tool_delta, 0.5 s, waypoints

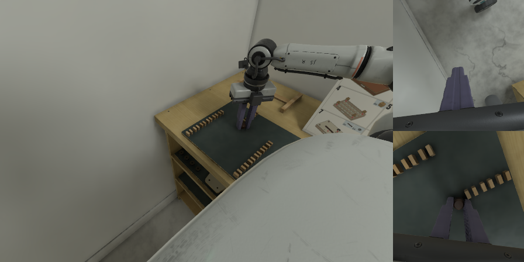R 173 443 459, 0 100 0, 99 0 12, 21. L -451 306 -129, 0 100 0, 41 0 -91, 0. Base. Head -42 46. Camera 466, 0 72 69, 100 0 0

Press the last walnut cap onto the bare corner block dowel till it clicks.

R502505437500500504479 L500500500500500500501 B500500500
